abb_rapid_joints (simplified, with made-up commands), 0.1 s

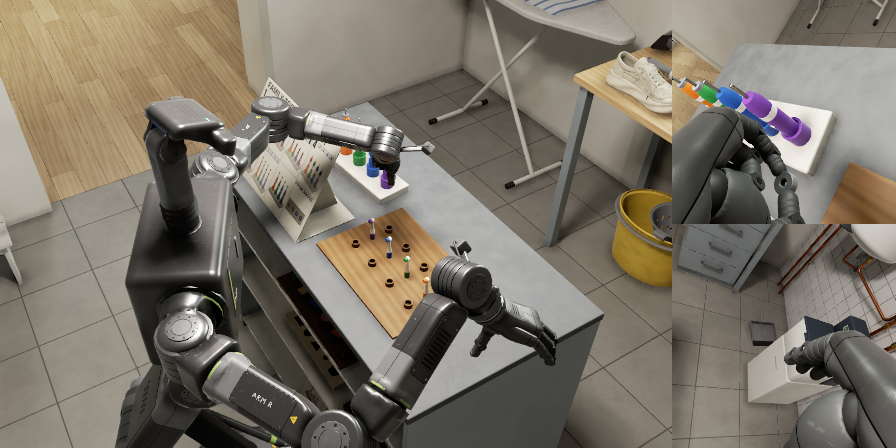R joints 93 44 -65 91 -114 90 -139, 560 -235 389, 0 0 -100, 100 0 0, 96, tips 15 -12 123, 21 106 124, 4 106 125, -13 107 122, -28 104 102. L joints 59 70 -64 96 45 -99 105, 437 523 155, -1 0 -100, -10 -99 1, 5, tips 18 -32 106, 18 -60 108, 7 -44 65, -10 -42 57, -22 -41 52. Torso joints 384. Base. Camera 255 -985 1398, 1 73 -68, 100 -4 -3
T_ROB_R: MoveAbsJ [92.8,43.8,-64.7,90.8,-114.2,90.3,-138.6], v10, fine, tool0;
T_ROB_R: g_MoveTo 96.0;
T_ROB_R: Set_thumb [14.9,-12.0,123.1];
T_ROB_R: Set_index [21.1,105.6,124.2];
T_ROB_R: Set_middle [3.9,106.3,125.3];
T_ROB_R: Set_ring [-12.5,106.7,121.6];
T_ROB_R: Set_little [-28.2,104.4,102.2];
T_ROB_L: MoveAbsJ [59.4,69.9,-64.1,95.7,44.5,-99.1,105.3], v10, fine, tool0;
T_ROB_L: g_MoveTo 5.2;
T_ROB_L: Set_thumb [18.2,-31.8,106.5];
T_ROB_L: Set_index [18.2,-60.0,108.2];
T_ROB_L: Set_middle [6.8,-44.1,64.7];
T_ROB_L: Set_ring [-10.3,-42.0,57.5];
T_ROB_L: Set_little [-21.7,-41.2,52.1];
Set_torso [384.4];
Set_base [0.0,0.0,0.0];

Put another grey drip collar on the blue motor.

T_ROB_R: MoveAbsJ [92.8,43.9,-64.7,91.1,-114.1,90.4,-138.5], v20, fine, tool0;
T_ROB_L: MoveAbsJ [61.4,72.2,-62.3,91.0,44.9,-95.5,96.7], v300, fine, tool0;
T_ROB_L: g_MoveTo 0.0;
T_ROB_L: Set_thumb [18.3,-34.1,105.1];
T_ROB_L: Set_index [19.1,-54.7,105.8];
T_ROB_L: Set_middle [6.8,-44.1,64.6];
T_ROB_L: Set_ring [-10.5,-42.2,57.3];
T_ROB_L: Set_little [-21.1,-40.4,52.7];
Set_base [0.0,-0.1,0.0];
